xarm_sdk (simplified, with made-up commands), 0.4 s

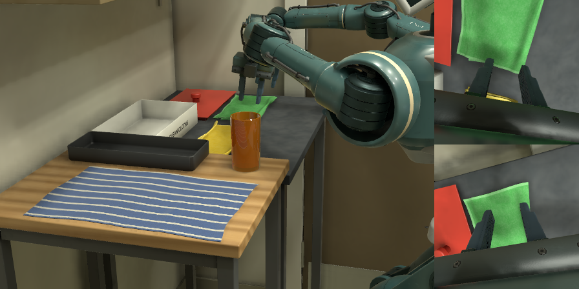R 696 -220 66, 31 -12 -94, -84 -49 -22, 39. L 604 -49 65, 19 -3 -98, -86 -48 -15, 38. Base. Camera -605 1241 547, 68 -65 -33, -70 -72 -3
right.set_servo_cartesian([696.4, -220.2, 65.7, -167.0, -14.5, -63.2])
right.set_gripper_position(302)
left.set_servo_cartesian([603.6, -49.5, 65.3, -171.0, -7.1, -61.9])
left.set_gripper_position(297)
base.move(0.0, 0.0, 0.0)

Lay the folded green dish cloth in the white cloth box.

right.set_servo_cartesian([669.1, -237.2, 62.9, -175.3, -13.2, -61.7])
left.set_servo_cartesian([575.8, -63.9, 63.1, -174.9, -4.1, -61.5])
